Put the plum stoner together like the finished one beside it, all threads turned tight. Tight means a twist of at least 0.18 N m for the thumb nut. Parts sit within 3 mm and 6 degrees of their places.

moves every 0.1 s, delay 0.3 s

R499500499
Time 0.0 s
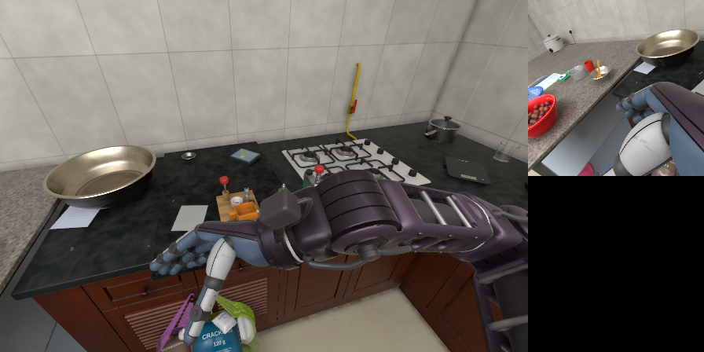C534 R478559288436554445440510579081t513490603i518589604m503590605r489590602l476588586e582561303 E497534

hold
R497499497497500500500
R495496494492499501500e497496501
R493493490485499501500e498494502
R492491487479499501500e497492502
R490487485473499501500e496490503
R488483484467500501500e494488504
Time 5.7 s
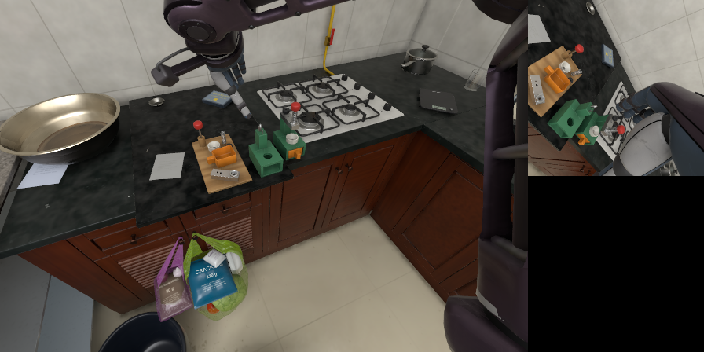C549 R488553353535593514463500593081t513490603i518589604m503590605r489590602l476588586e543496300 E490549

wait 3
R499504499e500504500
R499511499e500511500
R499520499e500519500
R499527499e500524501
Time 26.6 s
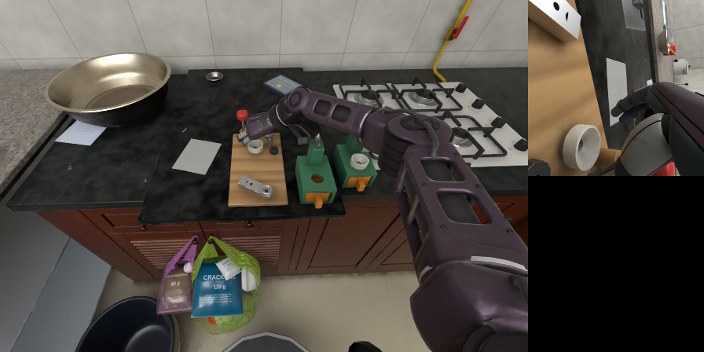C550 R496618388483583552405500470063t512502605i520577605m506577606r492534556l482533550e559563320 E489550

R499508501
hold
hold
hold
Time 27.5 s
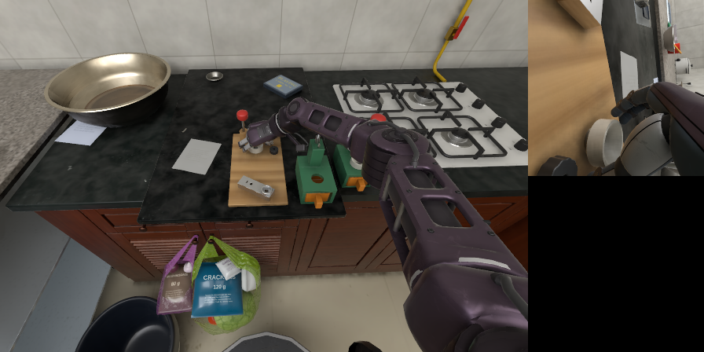C550 R496625389483584552405500470059t512503605i520575605m506575606r492534556l482533550e555569320 E489550

Rt500502500i500496500m500495500
Rt500502500i500495500m500495500
Rt500503500i500495500m500494500
Ri500495500m500494500
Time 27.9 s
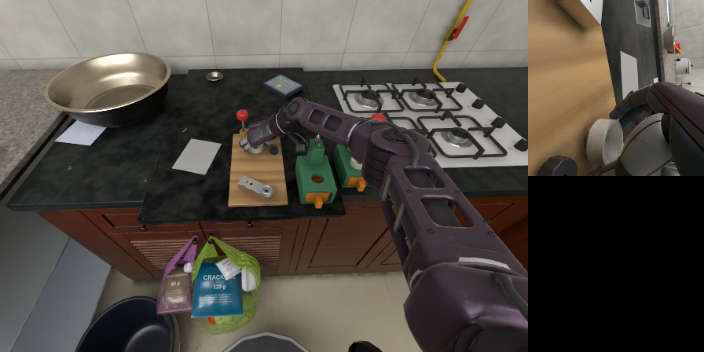C550 R496625389483584552405500470051t512506605i520570605m506569606r492534556l482533550e555569320 E489550

Rt500498500i500495500m500499500
Ri500495500
Ri500494500
Ri500499500m500498500
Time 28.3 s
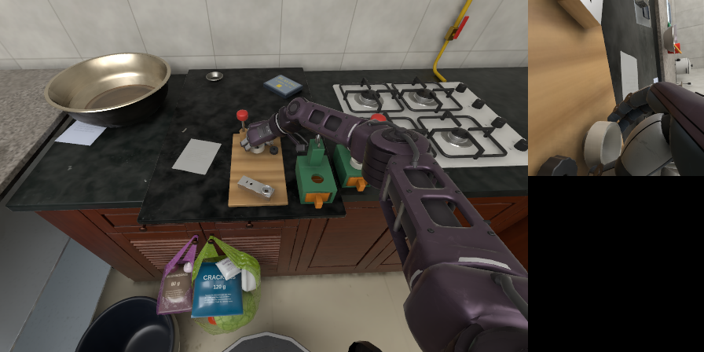C550 R496625389483584552405500470045t513507605i520565606m506564606r492534556l482533550e555569320 E489550

Rt501506500i500499500m500496499r500500499l500500499
Rt501512499i499497499m500494498r500500497l500500498
Rt501513499i499495499m500494498
R499497499r499500498l501500498
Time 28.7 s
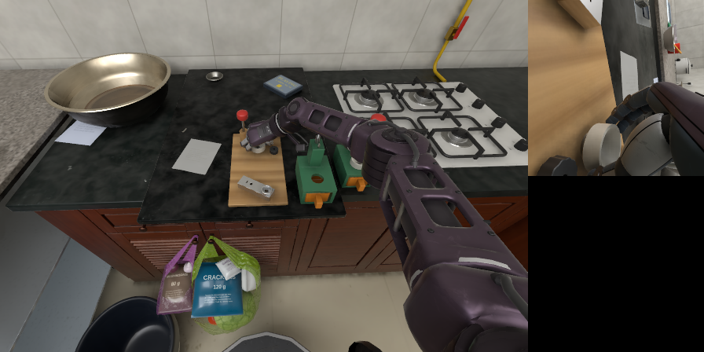C550 R496625389483584552405500470045t512504605i520561606m506563606r492534556l482533550e555569320 E489550

R499488498500501500500t500513499i500492498m499492498r499500498l501500498e505489502
R501476497500502500500r500500498
R504463489500505500500r500500498l500500498
R509456479500507499500
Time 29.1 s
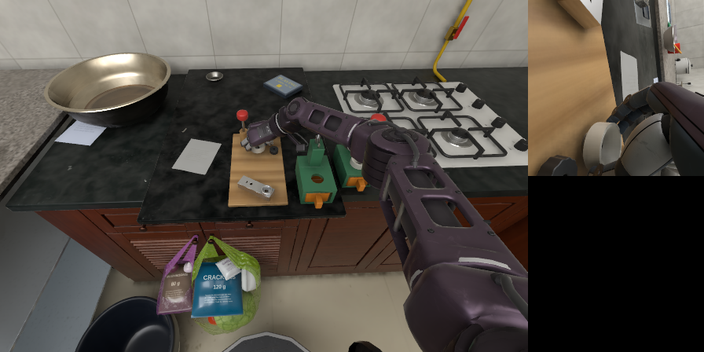C550 R496625389483584552405500470042t513507605i520561606m506562605r492534553l482533548e555569320 E489550

R516459466500508499500i499494499r500500498l500500498e547454488
R521467458500508500500e546454482
R526477452500508500500e545455476
R529484450500509500500m500494499r500501498l500501498e541461473
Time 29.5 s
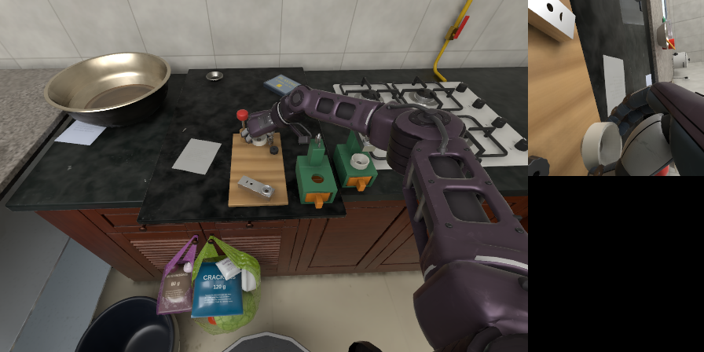C550 R499610384488583554403501477041t512506604i521560605m505560605r492534550l482533546e569553318 E489550

R533492451499509500500e544480468
R536496453499508501500e547501464
R541503458499508500500e548516460
R544507465500508500500
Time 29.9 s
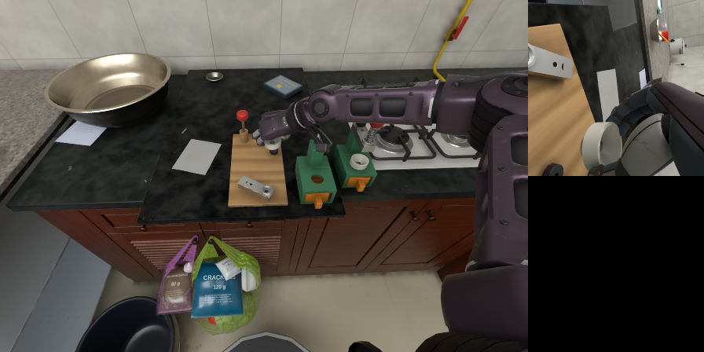C550 R508602369493583555401501486041t512506604i520560605m505560605r492534549l482533544e581540311 E489550

R544513477500508499500i499493499r500501499l500501500
R541518488499507499500
R528520496499505499500
R514517501500503500500
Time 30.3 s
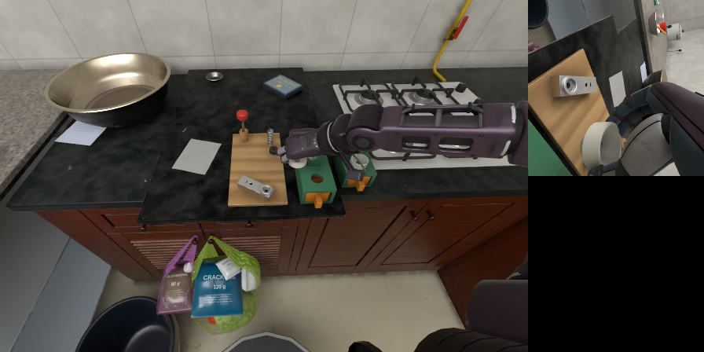C550 R526603352499583556400499499041t512506604i520560605m505560606r492535548l482534543e602545292 E489550

R504511502
R501505501500501499500e500505500
Re500505500
R499500499
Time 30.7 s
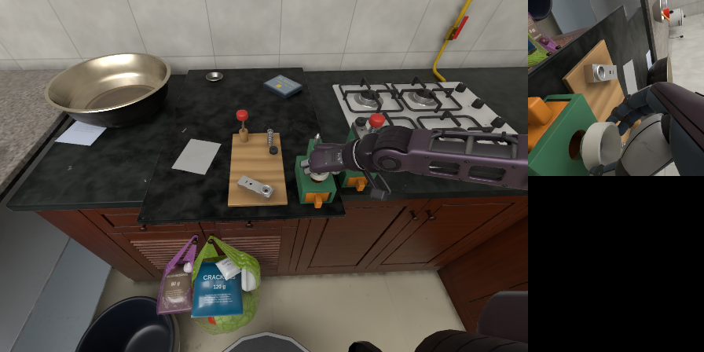C550 R535609350502583555400500504041t512506604i520560605m505560606r492536547l482535543e605548287 E489550

hold
hold
hold
hold
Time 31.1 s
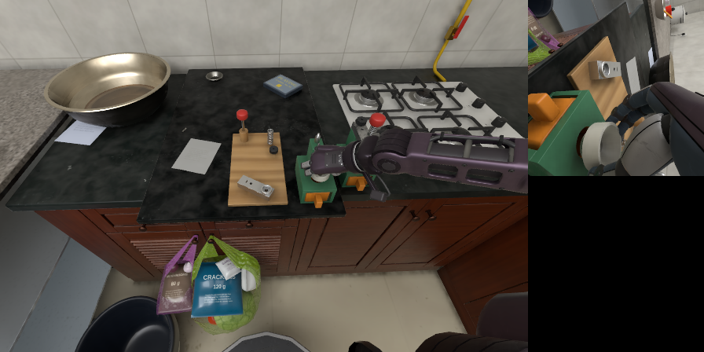C550 R536610350503583555400500505041t512506604i520560605m505560606r492536547l482535543e605549287 E489550

hold
R498500499
hold
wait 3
R499500500499500501500
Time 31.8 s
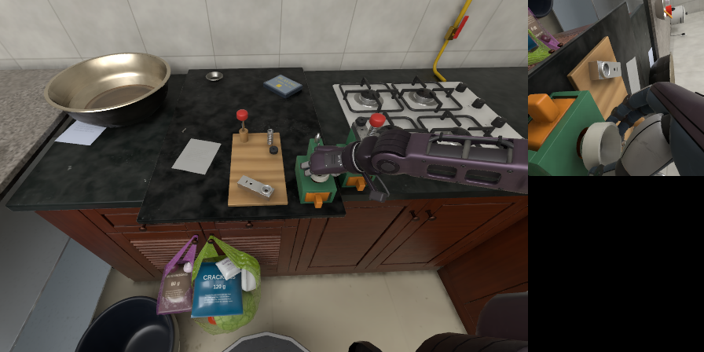C550 R536611350503583555400500505041t512506604i520560605m505560606r492536547l482535543e605549287 E489550

hold
R498500500498500501500
hold
R498500500498500501500
hold
R498500500498500501500
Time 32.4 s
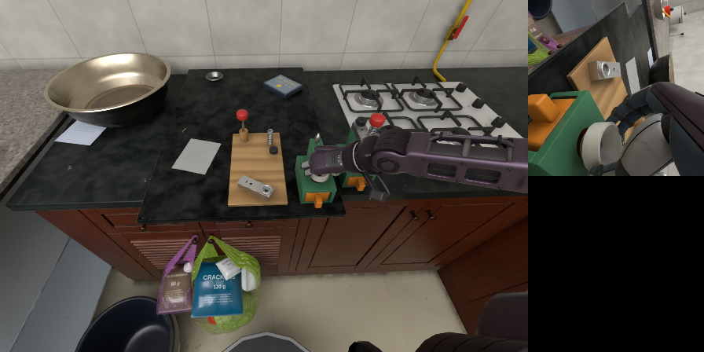C550 R536611351502584553400499505041t512506604i520560605m505560606r492536547l482535543e605549288 E489550

R498500500
R498500500498500501500
R499500500
R499502500499500501500
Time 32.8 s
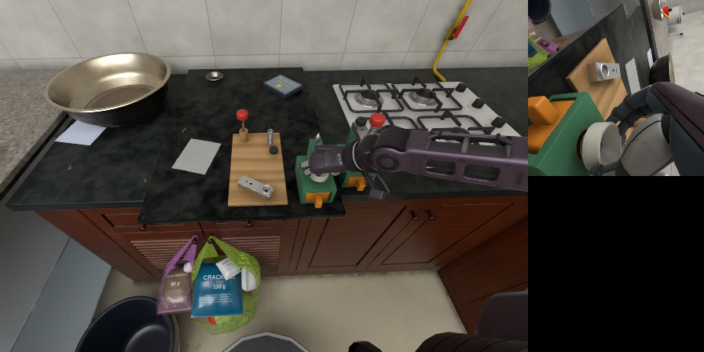C550 R535611351501586551400498506041t512506604i520560605m505560606r492536547l482535543e605548289 E489550

R499504499
R499506499
R499506499
R499506500
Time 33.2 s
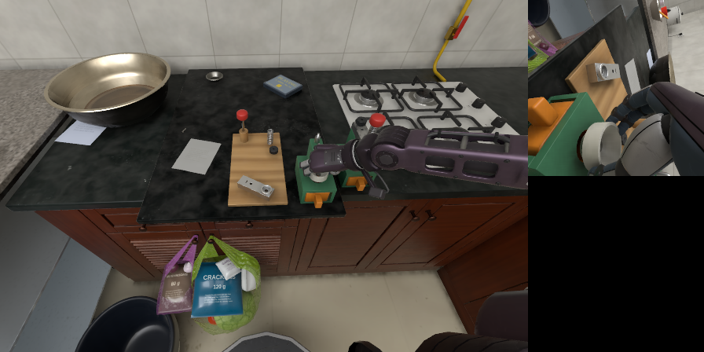C550 R535611351500587550400497505041t512506604i520560605m505560606r492536547l482535543e604548289 E489550

R499505499
R499504499
R499499499
hold
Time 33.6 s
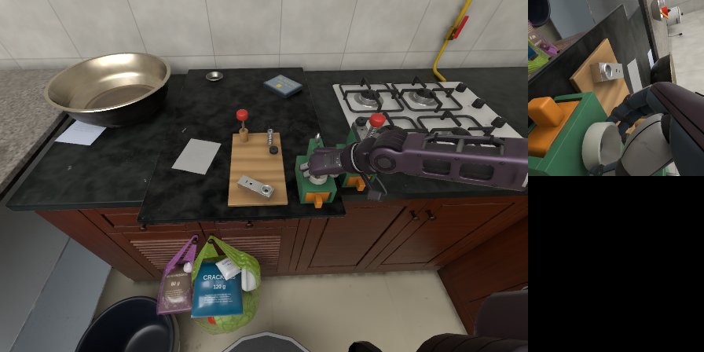C550 R535614351500587550400497505041t512506604i520560605m505560606r492536547l482535543e604549290 E489550

Ri498493499m501494498
hold
R499500499
hold
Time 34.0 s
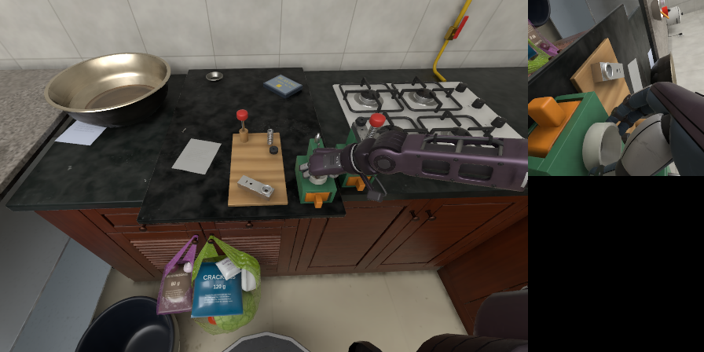C550 R535614351500587550400497505041t512506604i520560605m505560606r492536547l482535543e604549290 E489550

Rt500511500i499494499m500495499
Rt500504500i500498499m500498499
Rt500499500i500501500m500501500
Rt500497500i500503500m500503500
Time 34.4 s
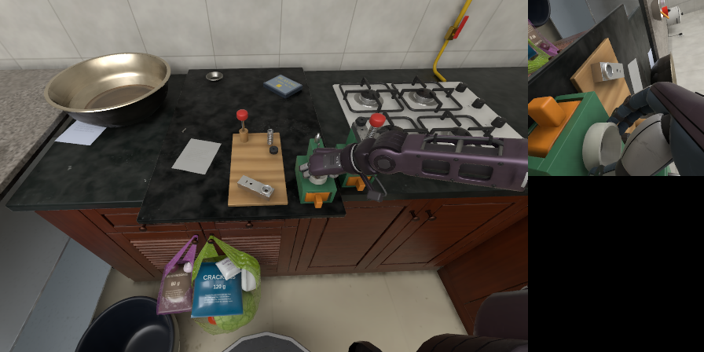C550 R535614351500587550400497505042t512506604i519560606m505560606r492536547l482535543e604549289 E489550

Rt500496500i500505500m500505500
Rt501489500i500517500m500517500r500498502l500499503
Rt501494500i500515500m500514500r500498505
Rt501501499i500509499l501498503
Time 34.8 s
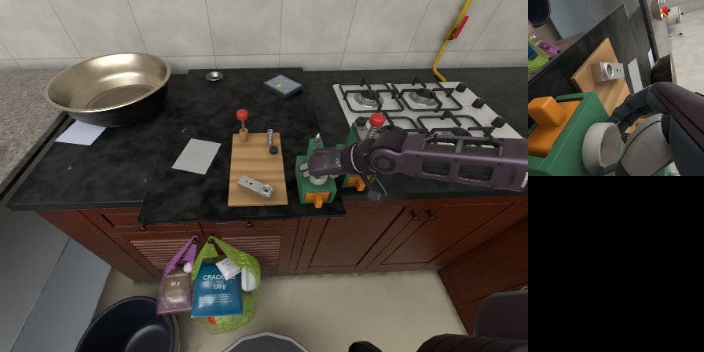C550 R535614351500587550400497505046t512503604i519562606m505563606r492536547l482535543e604549289 E489550

Rt500506499l501499503
Rt500504500i501500500r500500502l500499503
R499498499l500500502
R499491498r500500502
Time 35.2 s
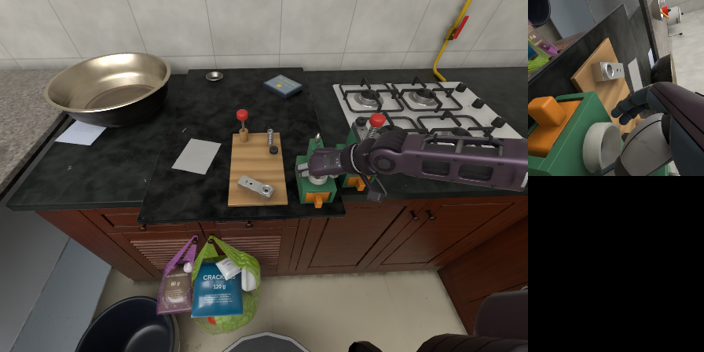C550 R535614351500587550400497505067t513497605i519577606m505577606r492534551l482533546e604549289 E489550

R498483496l500500501
R491481495500497500500r500500502
R483483495500493499500
R477489497500488499500
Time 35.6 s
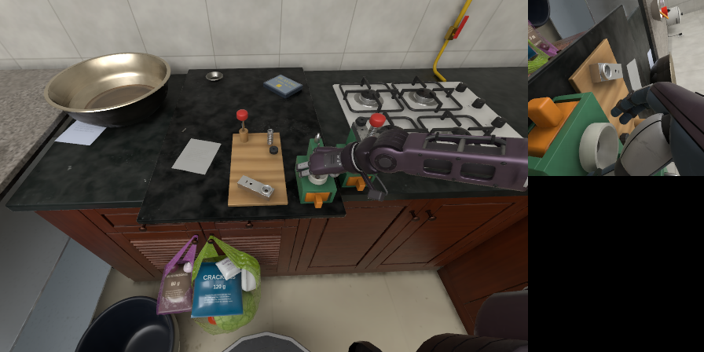C550 R535612351500587550400497505063t513501605i520577606m505577606r492533554l482533549e604549289 E489550

R475494499500485499500
R477498499500482500500
R479499498500480500500
R481500498500480500500
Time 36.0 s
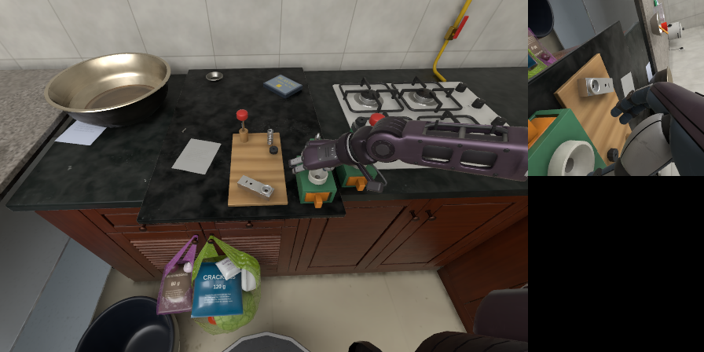C550 R528606349494587550400498492063t513501605i520577606m505577606r492533555l482533550e602547292 E489550

R481500498500480499500
R482501499500480500500
R483501499500480500500e486506515
R484502499501480500500e485503515
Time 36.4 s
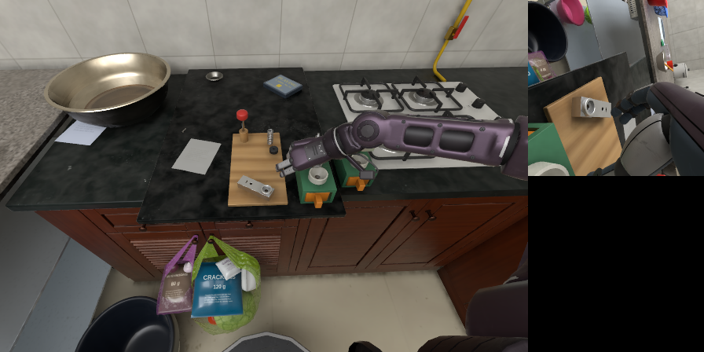C550 R521606349483587547405498469063t513501605i520577606m505577606r492533555l482533550e599549296 E489550

R483501499501480500500e483504515
R482503498501480500500
R482503499500480500500
R481505499501480499500
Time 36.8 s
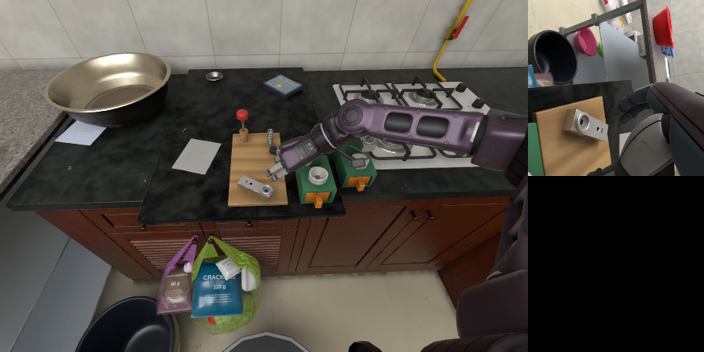C550 R513607349470587540418499442063t513501605i520577606m505577606r492533555l482533550e591551304 E489550

R480507499501481499500
R479511499501482500500
R480514500500484500500
R484518501500489500500
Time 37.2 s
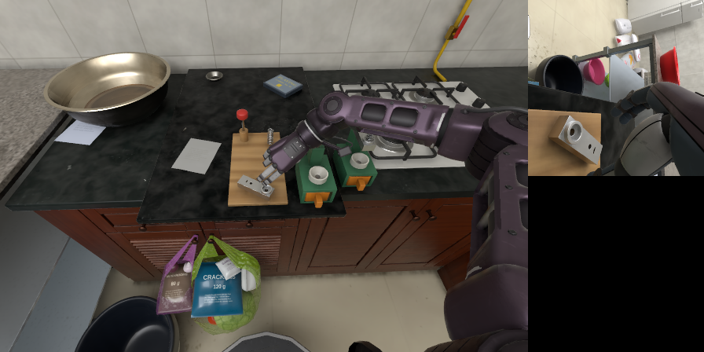C550 R507608348462587533434500425063t513501605i520577606m505577606r492533555l482533550e585553309 E489550

R489518501500494499500
R494513500e490505504
Re497498501
R499500499501500500500
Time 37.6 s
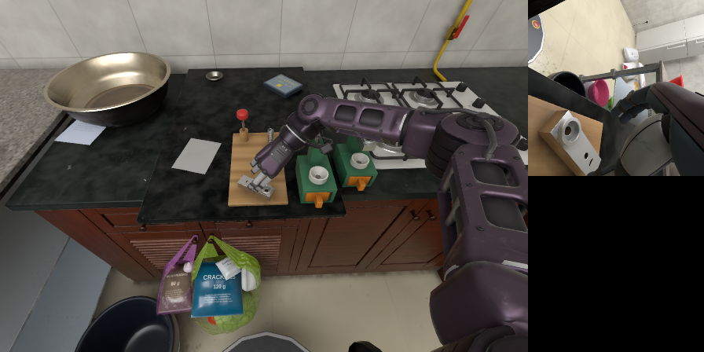C550 R500614348457587525450499414063t513501605i520577606m505577606r492533555l482533550e575558314 E489550

hold
R500499499
R500503500t500505500i500496500m500496500
R499509501
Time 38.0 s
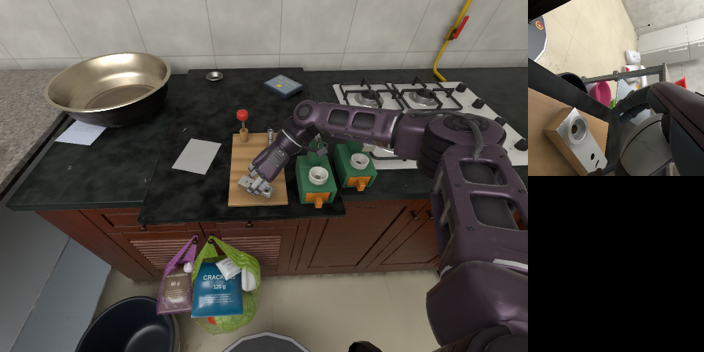C550 R499617349457587525451500413063t513501605i520577606m505577606r492533555l482533550e573559316 E489550

R497515501i500496500m500495500
R496517501t500504500i500496500m500495500
R496516501t500504500i500496500m500495500
R497515501t500502500i500499500m500499499
R497511500t500507500i499497500m500496499r500500499l501500499
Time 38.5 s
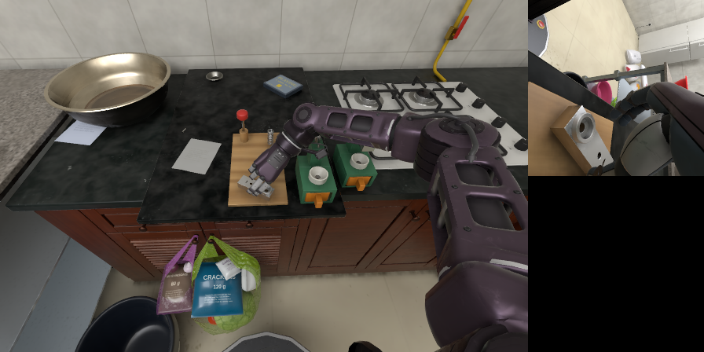C550 R499620349457587525451500413055t513506605i520573606m505573606r492533555l482533550e572561316 E489550

Rt500502500i500499500m500498500r499500500l501500500
Rt500506500i500496500m500496500r500500499
Rt500498500i500499500m500501500r500500501l500500501
Ri500501500
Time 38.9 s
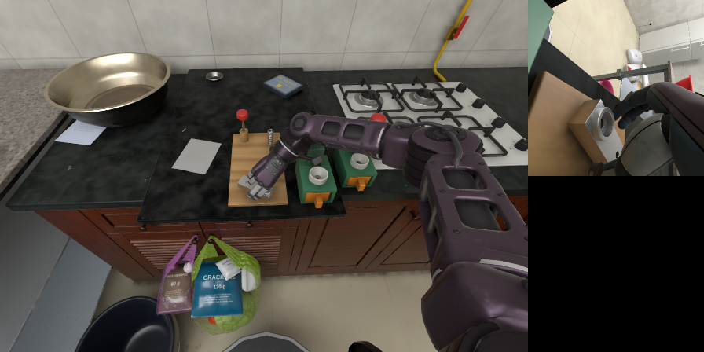C550 R498626350457587525451500413047t513510605i520570606m505569605r492533555l482533549e569565316 E489550

Ri500501500
hold
Rt500505500i500495500m500495500
hold
Rt500505500i500495500m500495500
Rt500505500i500494500m500495500
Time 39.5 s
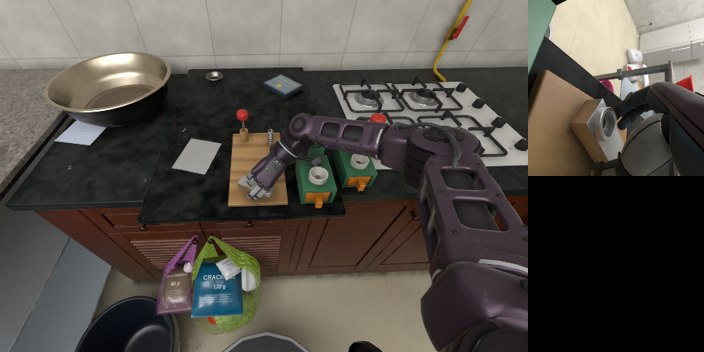C550 R498627350457587525451500413044t513511605i520567606m505567605r492533556l482533550e569565316 E489550

Ri500494500m500495500
Rt500501500i500494500m500495500
Rt500499500i500499500m500495500
Rt500505499i500498499m500499500
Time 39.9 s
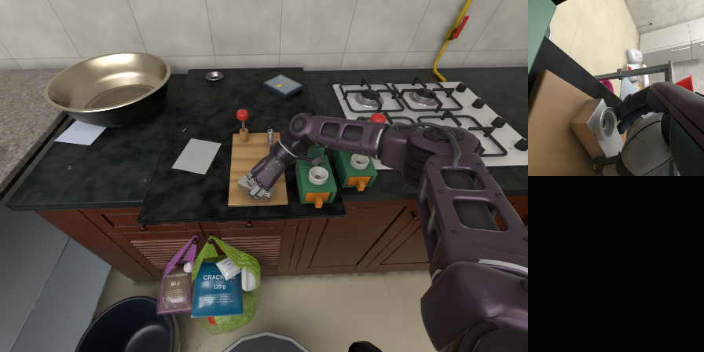C550 R498627350457587525451500413031t513517605i520560606m505560605r492533556l482533550e569565316 E489550

Rt501512498i499496499m500498499r500501498l500500499
Rt501517496i499493498m500496498r500500497l501500498
R499496499t501516496i499492498m500494498
R499489499500501500500t501516496i499491498m500493498r500500498l501500498
R501481500500504500500r500500498l500500498
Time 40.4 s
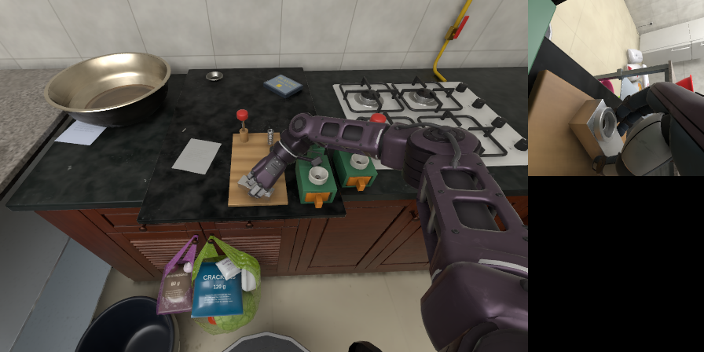C550 R498627350457587525451500413029t513517605i520558605m505559605r492534555l482533550e569565316 E489550

R504476500500509500500r500500498l500500498e515483496
R509472500500513500500r500500498l500500498
R515469501500517500500
R519468502500519500500r500500498l500501498
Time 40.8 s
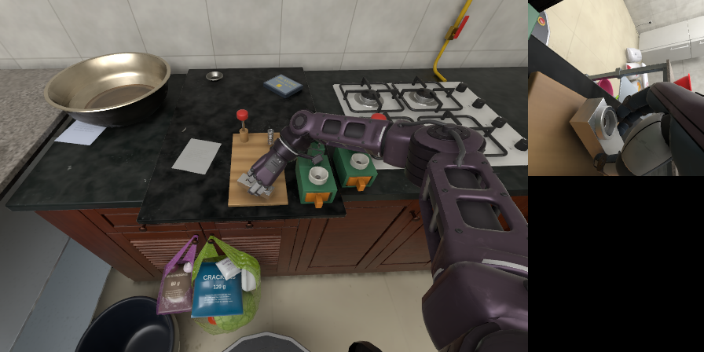C550 R498623350457587525449500414027t513519604i520559605m506559605r492534552l483533547e570563316 E489550

R522468502500519500500
R523469503500519500500
R524470503500520500500r500501499l500501499
R525471504500520500500
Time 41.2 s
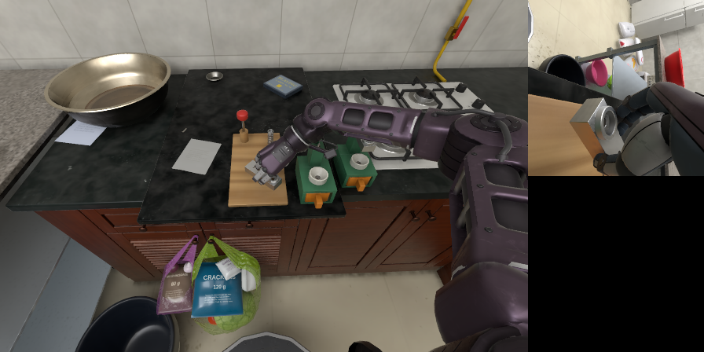C550 R504612351463587534432500427027t513519604i520558605m506559605r492534550l482533545e580556312 E489550

R526472504500520500500e523479479
R527473504500520500500r499501499l500501499
R527473504500519500500
R528475505500519500500
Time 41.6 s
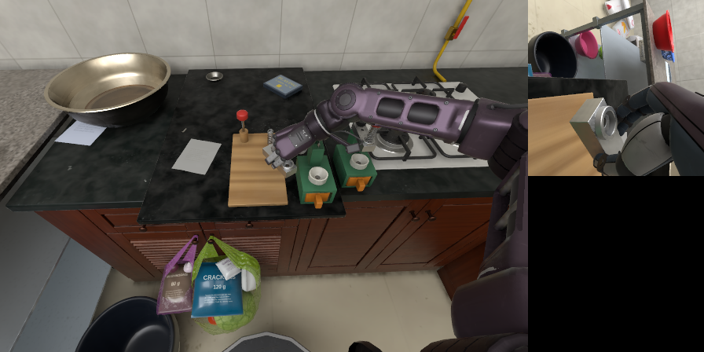C550 R513601353474587542415500447027t513519604i520558605m506559605r492534548l482534544e591549305 E489550

R529477505500519500500
R528482505500518499500
R524490504500516499500
R518500503500513499500
